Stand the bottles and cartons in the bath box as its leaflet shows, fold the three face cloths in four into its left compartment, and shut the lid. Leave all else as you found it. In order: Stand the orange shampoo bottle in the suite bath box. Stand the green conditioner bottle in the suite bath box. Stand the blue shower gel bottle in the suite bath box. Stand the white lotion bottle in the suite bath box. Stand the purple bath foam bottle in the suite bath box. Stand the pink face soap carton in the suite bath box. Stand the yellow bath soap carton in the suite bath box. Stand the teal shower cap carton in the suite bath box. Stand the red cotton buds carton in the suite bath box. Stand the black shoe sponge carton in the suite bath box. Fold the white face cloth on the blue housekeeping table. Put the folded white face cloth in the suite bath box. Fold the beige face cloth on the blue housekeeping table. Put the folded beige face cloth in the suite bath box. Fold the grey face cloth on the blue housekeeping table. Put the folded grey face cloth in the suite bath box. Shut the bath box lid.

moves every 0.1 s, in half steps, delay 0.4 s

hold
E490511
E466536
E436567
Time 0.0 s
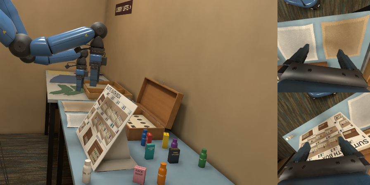C512 R456557542500600500495500600094e383522522 L415593670500600500495500600094e346542630

E413591
E409595
E427577
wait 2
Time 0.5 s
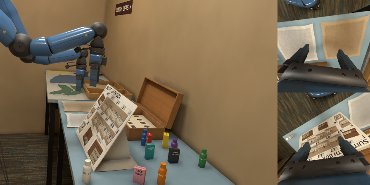C512 R456557542500600500495500600094e383522522 L415593670500600500495500600094e346542630

hold
hold
hold
hold
hold
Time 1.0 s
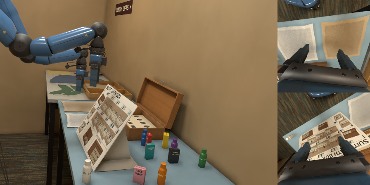C512 R456557542500600500495500600094e383522522 L415593670500600500495500600094e346542630

B501500501
B503498506
R500500500 L500500500 B506495513
B510492522
B514490529
B518488536
B521486543
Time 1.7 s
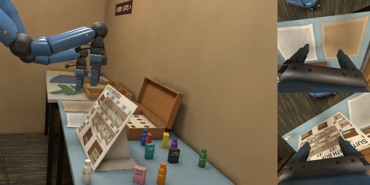C512 R457557544500600500494500600094e384522522 L414593671500600500494500600094e346542630

B523484550
B526482555
B528481559
B531480563
B532479567
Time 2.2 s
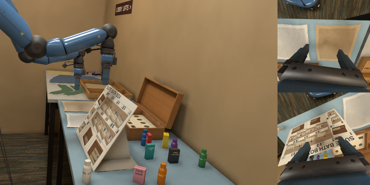C512 R467557560500600500481500598094e396522527 L408593680500600500481500598094e346542630

B533479569
B534478570
B535478571
B534478572
B533478570
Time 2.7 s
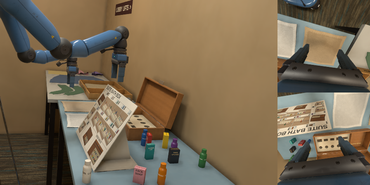C512 R479557591500600500458500591094e417522542 L393593693500600500458500591094e345542630

B532478567
B531480565
B530481561
B527482556
B524483551
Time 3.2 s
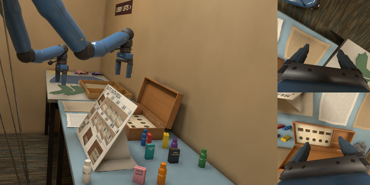C512 R483557629500600500435500576094e437522565 L372593704500600500435500576094e343542630

B521486545
B518487539
B515489532
B512492525
B508495516
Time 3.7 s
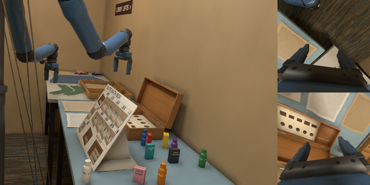C512 R480557658500600500421500561094e448522588 L356593708500600500421500561094e342542630

B504497508
hold
hold
hold
hold
